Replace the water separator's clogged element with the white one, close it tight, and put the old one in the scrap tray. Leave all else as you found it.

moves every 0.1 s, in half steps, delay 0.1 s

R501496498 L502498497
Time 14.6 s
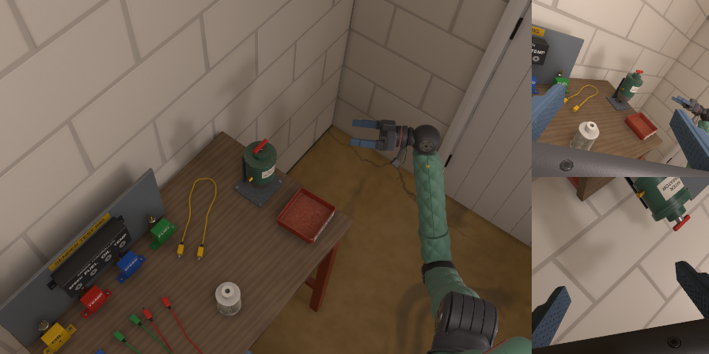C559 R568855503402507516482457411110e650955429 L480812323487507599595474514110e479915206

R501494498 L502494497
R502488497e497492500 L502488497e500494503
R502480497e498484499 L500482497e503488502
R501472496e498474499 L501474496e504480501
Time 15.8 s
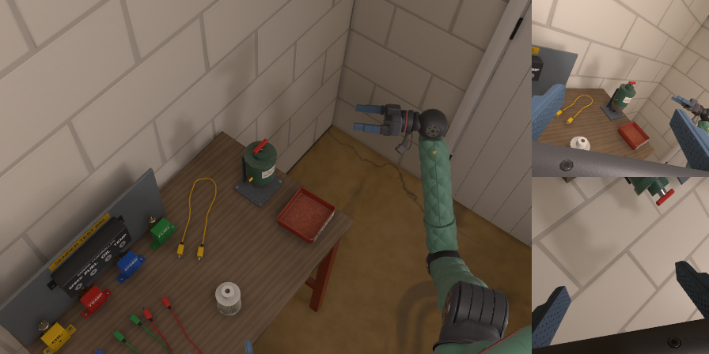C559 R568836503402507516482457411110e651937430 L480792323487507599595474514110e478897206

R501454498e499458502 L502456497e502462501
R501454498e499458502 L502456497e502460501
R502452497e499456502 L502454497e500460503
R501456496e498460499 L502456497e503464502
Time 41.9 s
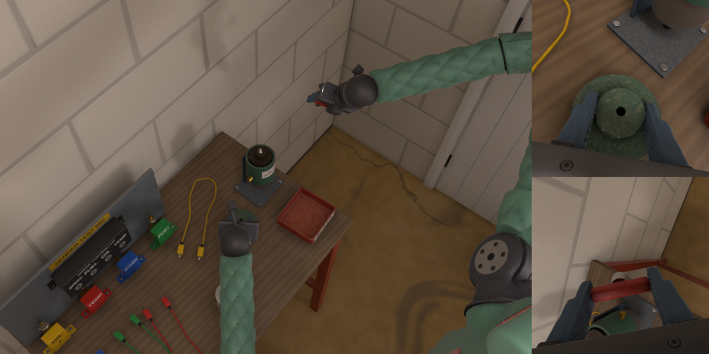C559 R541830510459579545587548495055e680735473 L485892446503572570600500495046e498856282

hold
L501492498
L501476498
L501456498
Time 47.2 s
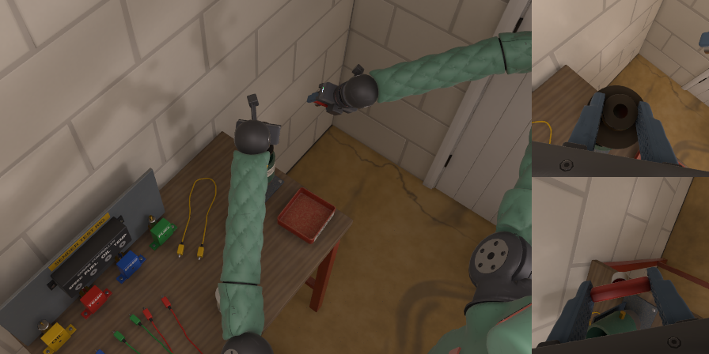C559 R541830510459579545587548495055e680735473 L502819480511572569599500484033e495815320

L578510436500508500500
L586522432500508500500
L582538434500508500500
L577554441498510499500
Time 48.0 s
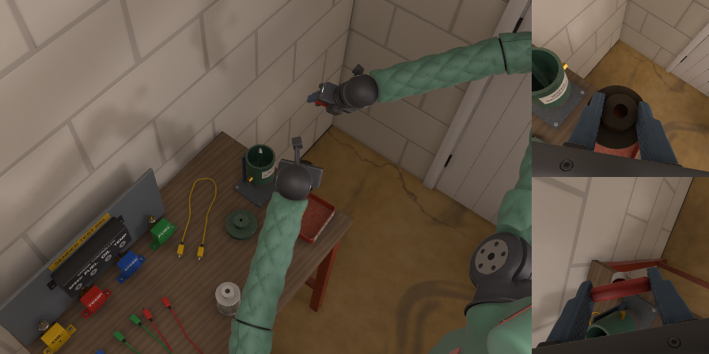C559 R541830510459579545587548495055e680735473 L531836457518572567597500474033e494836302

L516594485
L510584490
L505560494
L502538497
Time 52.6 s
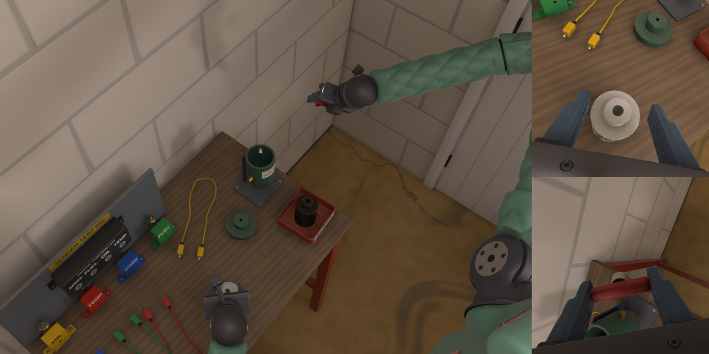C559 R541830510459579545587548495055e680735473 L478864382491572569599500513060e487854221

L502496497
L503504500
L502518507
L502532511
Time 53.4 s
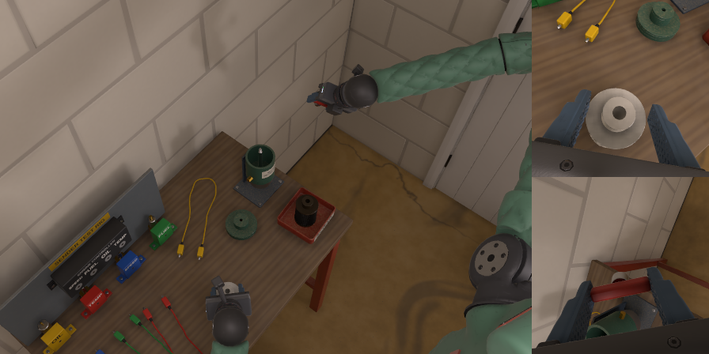C559 R541830510459579545587548495055e680735473 L478874384490572569599500514058e490858222

L502504497499500502497
hold
L501498498500500500497
hold
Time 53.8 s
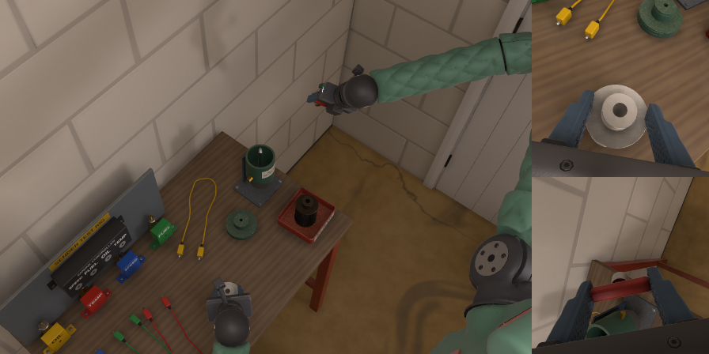C559 R541830509459579545587548495055e680735473 L478875384490572569599500514051e491858222

L500496497500500500497
hold
L502496497500500500497
hold
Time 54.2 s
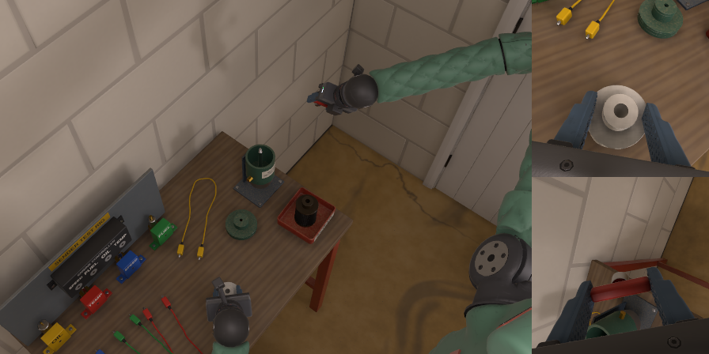C559 R541830509459579545587548495055e680735473 L478875384490572569599500514045e491858222

L501498498500500500497
hold
L501496498500500500497
hold
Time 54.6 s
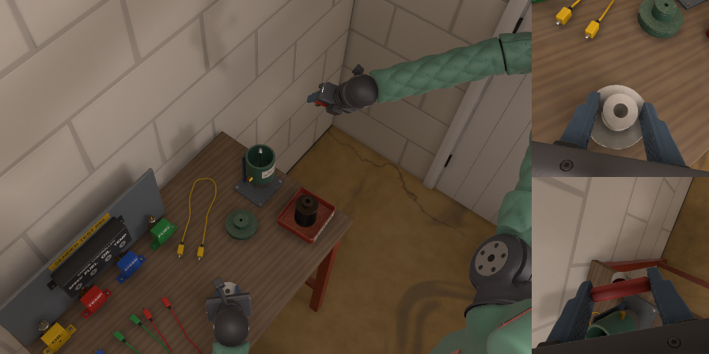C559 R541830510459579545587548495055e680735473 L478875384490572569599500514039e491858222

L502496497502500501497
hold
L500498497500500500497
hold
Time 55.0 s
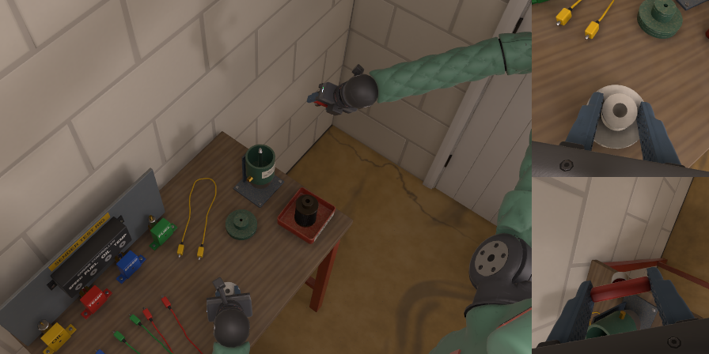C559 R541830509459579545587548495055e680735473 L478875384490572569599500514034e491858222

L501498498500500500497
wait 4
L503476502
L504454511
L509436534500502500500
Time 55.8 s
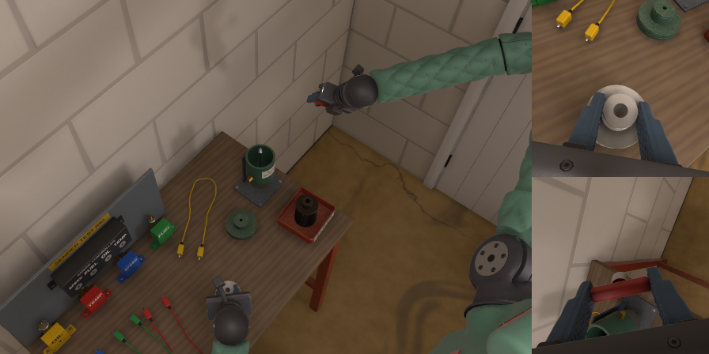C559 R541830509459579545587548495055e680735473 L478872385490572569599500514033e491858223

L515426559e470472580
L518424579500506500500e468466596
L521430586500508500500
L522434584500510500500
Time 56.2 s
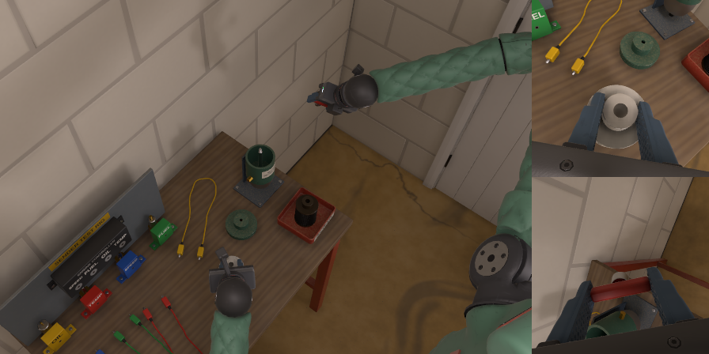C559 R541830510459579545587548495055e680735473 L481858399492572569599500511033e485852237

L522434587502510501500
L521438586502510501500
L521436588503510500500
L521436588501510498500
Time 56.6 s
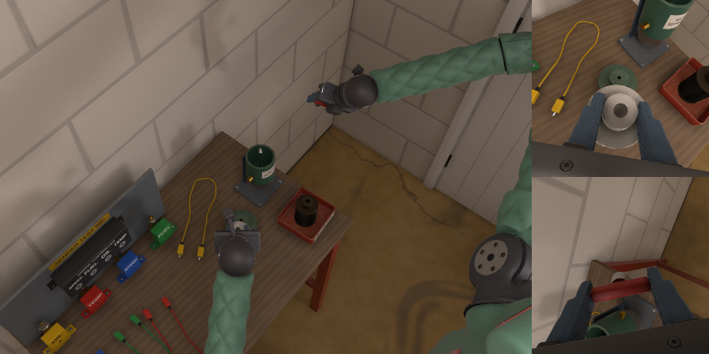C559 R541830510459579545587548495055e680735473 L486845419498572569600500503033e481845258

L523438590500508500500
L522438587502508501500
L524436588502510501500
L522438587500510500500
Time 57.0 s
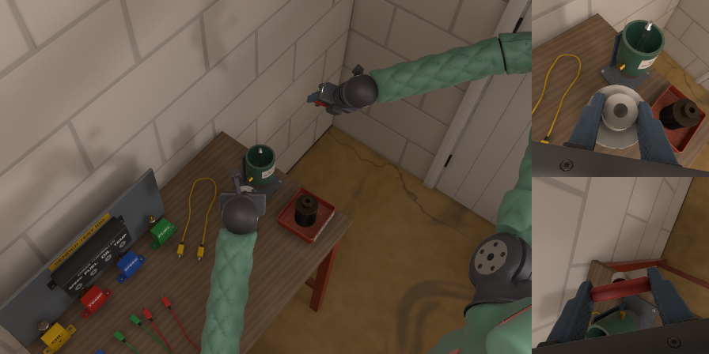C559 R541830510459579545587548495055e680735473 L490832439503572569600500496033e481835279

L521438586500510500500
L521438588502510501500
L521442588502508501500
L523448592502508501500e542446607
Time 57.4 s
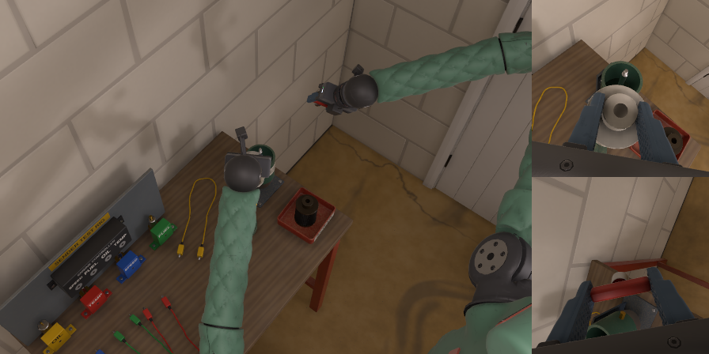C559 R541830510459579545587548495055e680735473 L495820459508572569599500488033e484823299

L521460591502508501500e550452603
L519484577
L514506558
L507522528
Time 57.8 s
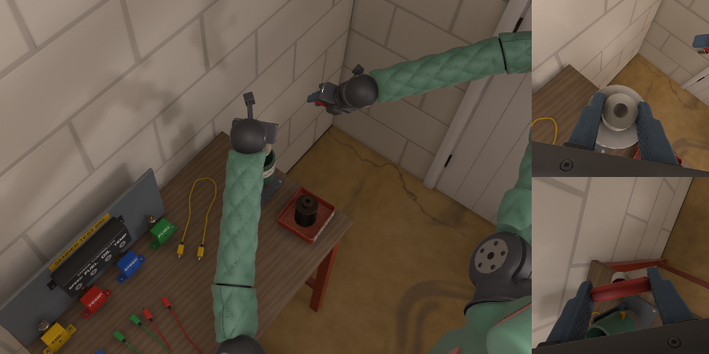C559 R541830510459579545587548495055e680735473 L499815479511572568599500484033e492812318

L502524507
L500514497
L501502496
hold
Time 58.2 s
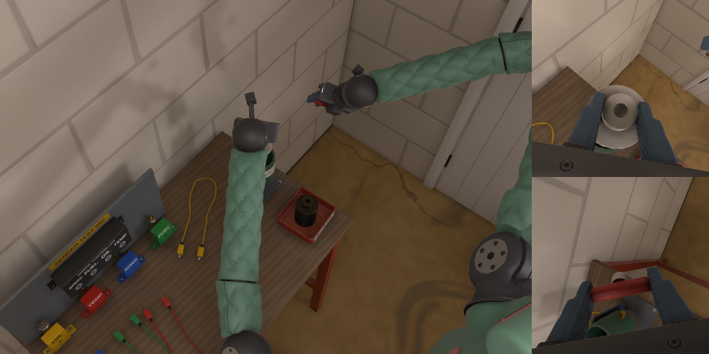C559 R541830509459579545587548496055e680735473 L500819481511572569599500484033e494813320

hold
L504506498
L504516498
L502522497
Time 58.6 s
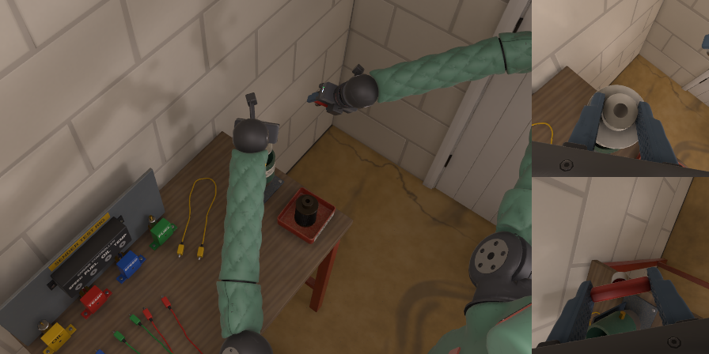C559 R541830510459579545587548495055e680735473 L500821482511572569599501484033e495813321

L500524497
L500530497
L501540496498500499500
L502558494
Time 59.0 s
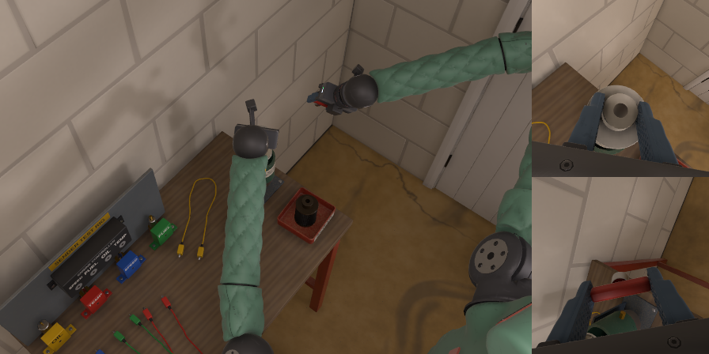C559 R541830509459579545587548495055e680735473 L500828482511572569599500484033e496816320

L502568497
L502572497e528536509
L502568497e530534510
L502550497
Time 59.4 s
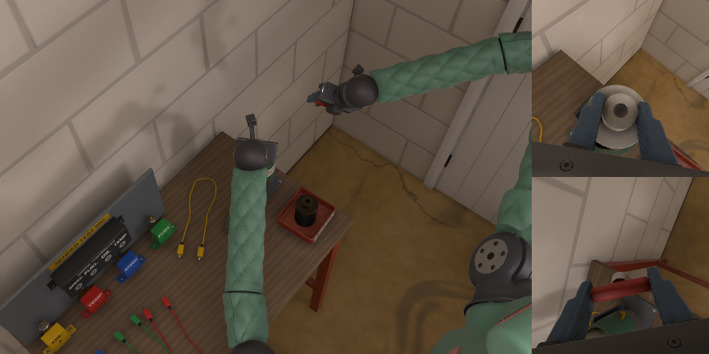C559 R541830510459579545587548495055e680735473 L500844481511572568599500484033e498824318

L502532497
L501520496
L501514496
L502506497
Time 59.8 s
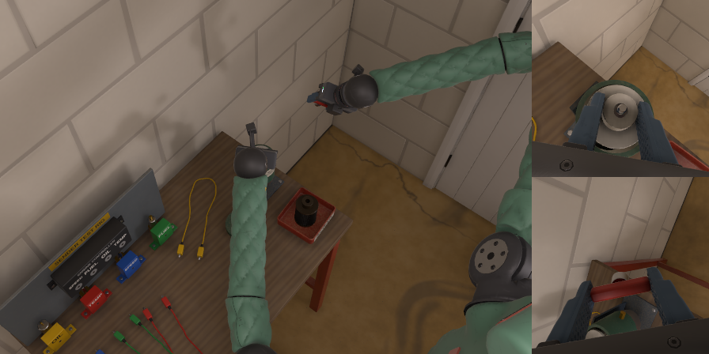C559 R541830510459579545587548495055e680735473 L500851481511572568599500484033e500828318

hold
hold
L502496497
hold
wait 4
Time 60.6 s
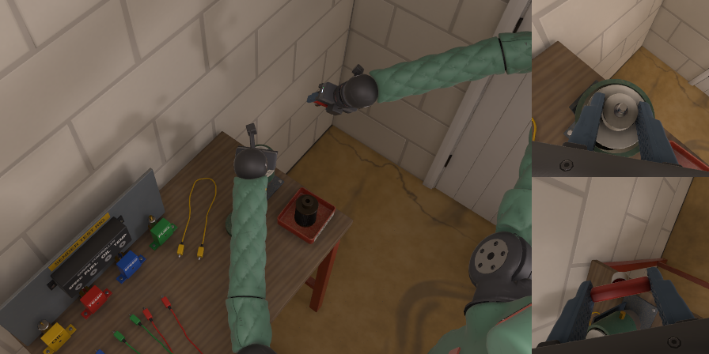C559 R541830510459579545587548495055e680735473 L500851481511572568599500484033e500828318

hold
hold
L502494497500500500527
L502496497
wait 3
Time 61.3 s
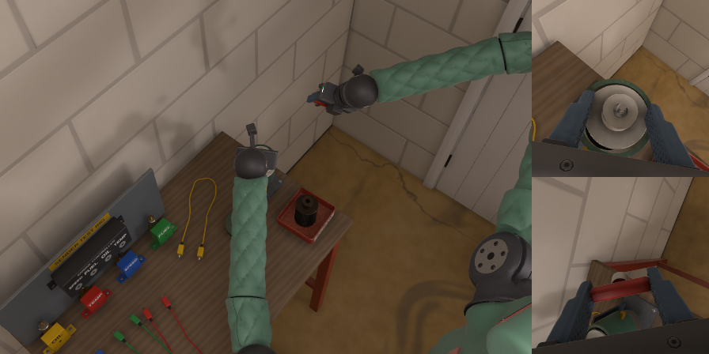C559 R541830510459579545587548495055e680735473 L500852481511572568599500484060e500828318

L501484496
L500466497
L499450492
L497442480
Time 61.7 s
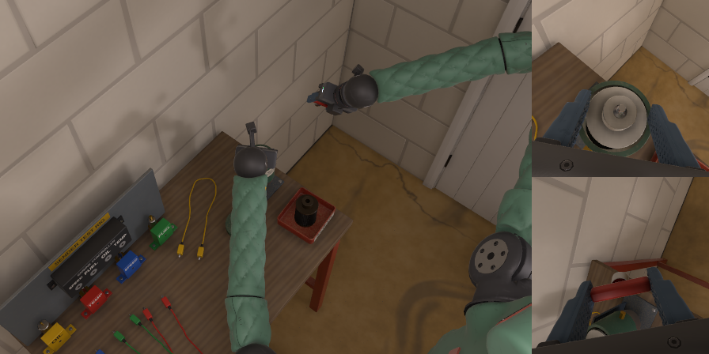C559 R541830510459579545587548495055e680735473 L500849481511572568599500484060e500827318

L488462459
L480496437500498500504
L471530423500494500500
L470550417502492501507e487554435
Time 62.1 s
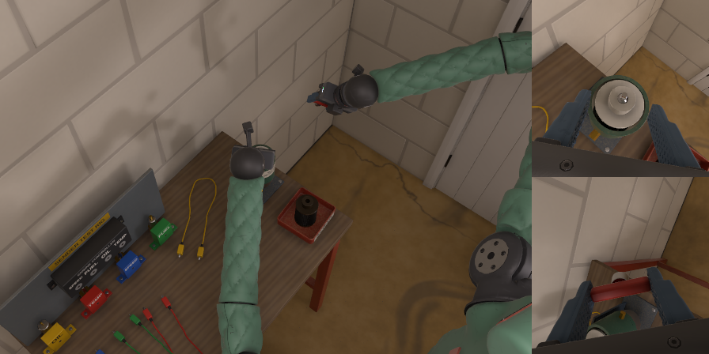C559 R541830510458579545587549496055e680735473 L497842473510572568599500485060e494826311

L471564418500492500500
L476572422501492498503
R503496500 L477574428501492498500
L476582432500492500500
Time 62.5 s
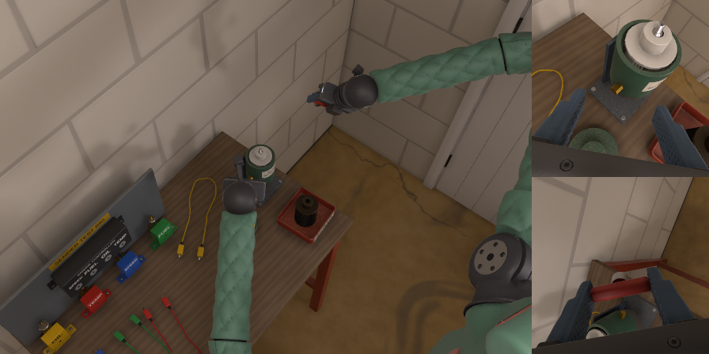C559 R541830509459579545587548495055e680735473 L490856456506572569600500491070e490839293

L481582446
L488578459
L494562475
L498546489
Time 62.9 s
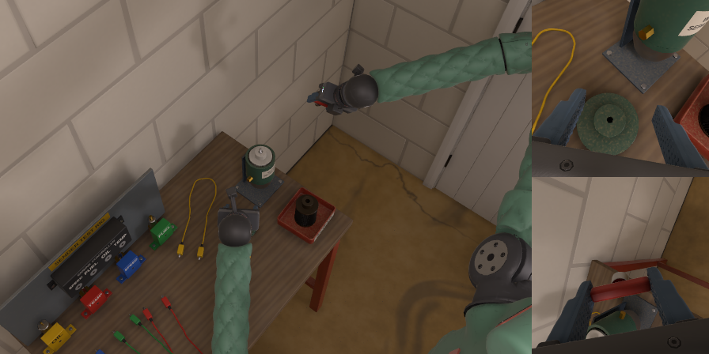C559 R541830510459579545587548495055e680735473 L486874445504572570600500495070e491848280

L501522496
hold
L501498496
hold
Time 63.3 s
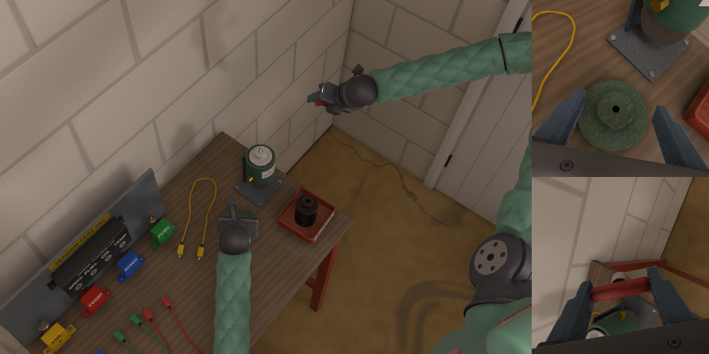C559 R541830510459579545587548495055e680735473 L486881443504572569600500495070e492851279

hold
L502506504
L502520511
L503532512
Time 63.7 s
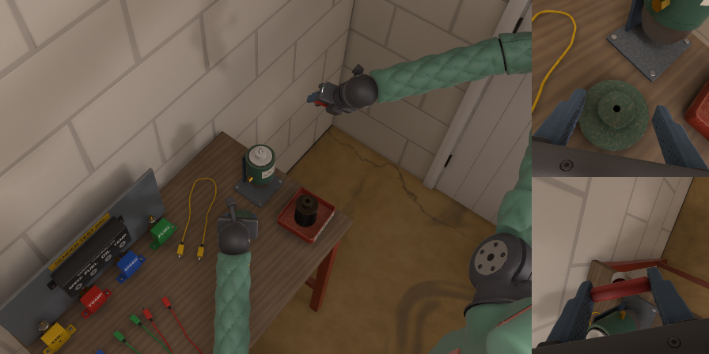C559 R541830509459579545587548495055e680735473 L485881444504572569600500495070e492851279

L503538510500500500490
L501536506
L500524500
L501512496
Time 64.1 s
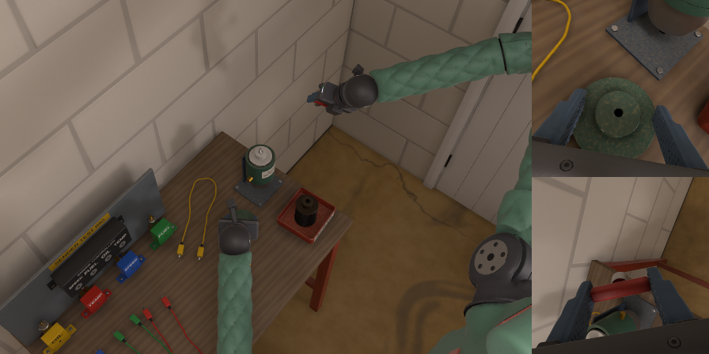C559 R541830510459579545587548495055e680735473 L486890446504572569600500495063e495853282

hold
hold
L501496498500500500460
L501496498500500500460
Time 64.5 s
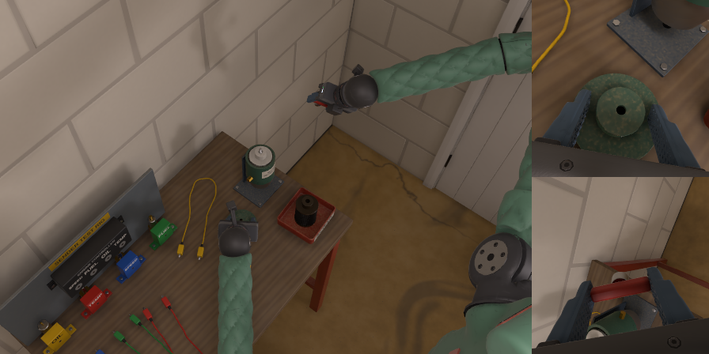C559 R541830510459579545587548495055e680735473 L485892446504572569600500495060e496854281

L501496498500500500460
L502496497502500501490
L502496497502500501490
L502496497500500500490
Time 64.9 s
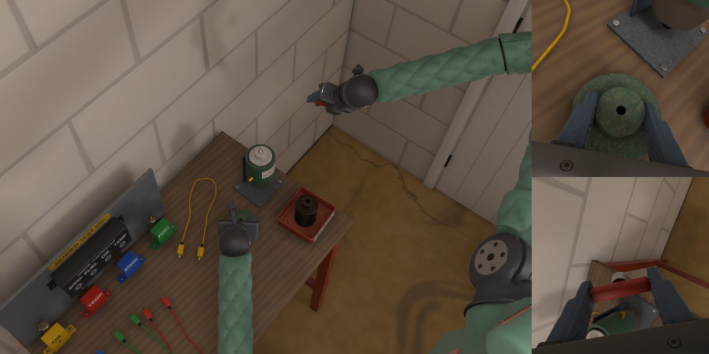C559 R541830510459579545587548495055e680735473 L485892446504572569600500495046e496854281

hold
L501496498
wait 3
L502476497
L502454497
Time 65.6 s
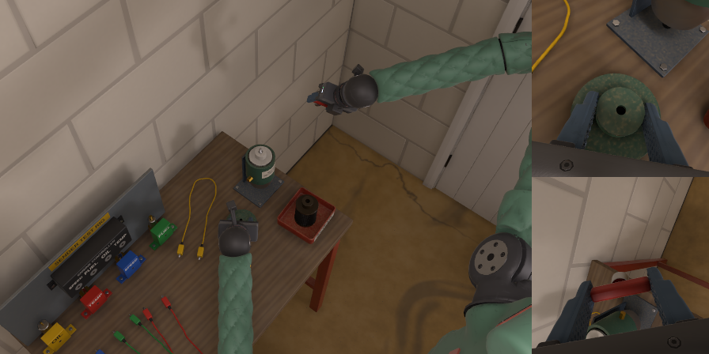C559 R541830510459579545587548495055e680735473 L485892446504572569600500495046e496854282

L501426498
L500406500
L502392501
L503392502
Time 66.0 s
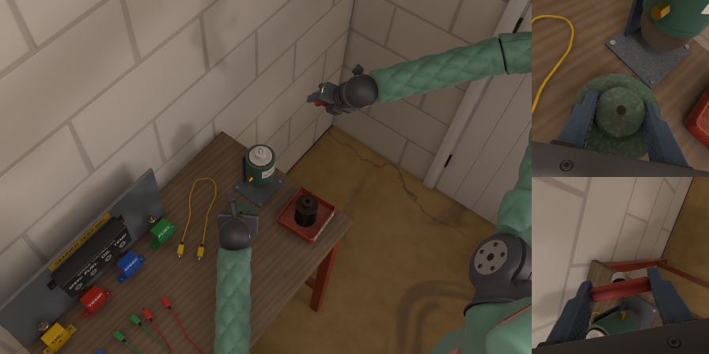C559 R541830510459579545587548495055e680735473 L485878446504572569600500495046e492849282

L505392506e486460532
L506394509
L509394512
L511392518
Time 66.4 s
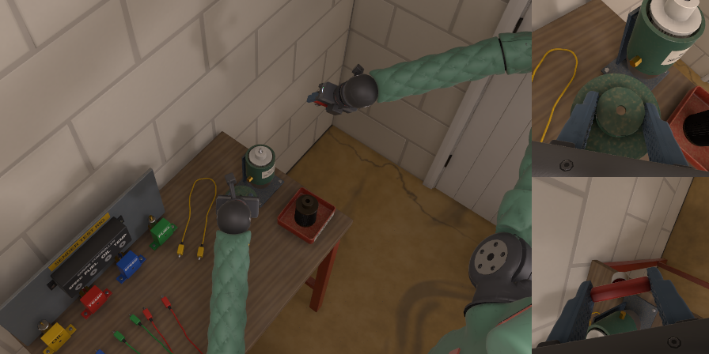C559 R541830510459579545587548495055e680735473 L486856448504572569600500495046e487840285

L514398528500504500500
L518406539500508500500
L524430551500508500500
L529456564500508500500
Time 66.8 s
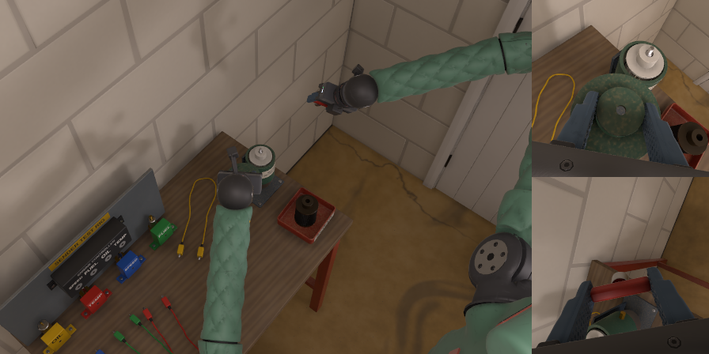C559 R541830510459579545587548495055e680735473 L489835455506572569600500492046e484829294

L534488578502508501500e543474590
L537512583502508501500e555484594
L537532578500506500500
L531542566
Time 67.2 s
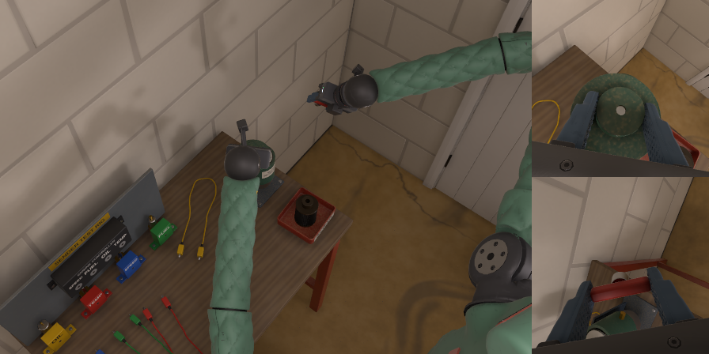C559 R541830510459579545587548495055e680735473 L496831471510572568599500486046e491822310

L517544538
L506540512502500501500
L501530498
L499520494
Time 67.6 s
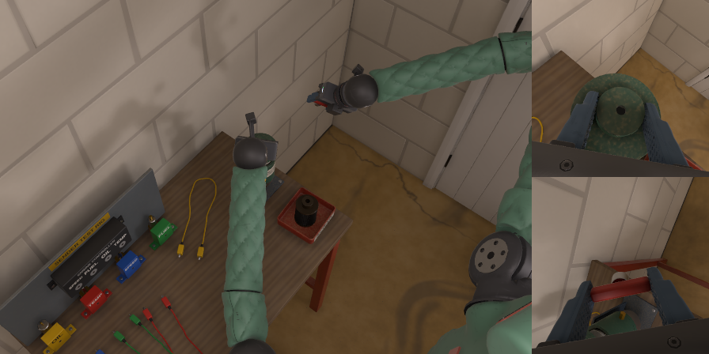C559 R541830510458579545587548495055e680735473 L500841482511572568599500484046e498823318

hold
hold
L504496498
hold
